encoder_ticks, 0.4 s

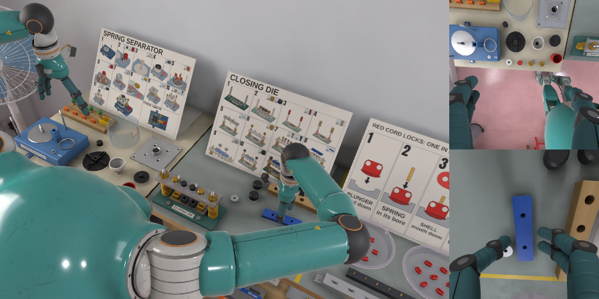R joints 71 65 -69 94 -97 78 -141, 484 -288 842, 0 0 -100, 99 10 0, 39, tips 0 -28 146, 12 27 147, -12 28 147. L joints 96 101 -56 126 -60 101 -38, 309 320 1128, 0 0 -100, 0 -100 0, 126, tips 0 75 145, 12 -74 147, -12 -74 147. Torso joints 475. Base. Camera -233 -458 1794, 63 33 -70, 49 -87 3
2856,2788,1259,3118,946,2938,439,39,0,-28,146,12,27,147,-12,28,147,3136,3202,1410,3485,1360,3192,1618,126,0,75,145,12,-74,147,-12,-74,147,475,0,0,2048

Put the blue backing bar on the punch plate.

2843,2785,1257,3120,933,2919,442,39,0,-28,146,12,27,147,-12,28,147,3136,3202,1410,3485,1360,3192,1618,126,0,75,145,12,-74,147,-12,-74,147,475,0,0,2048
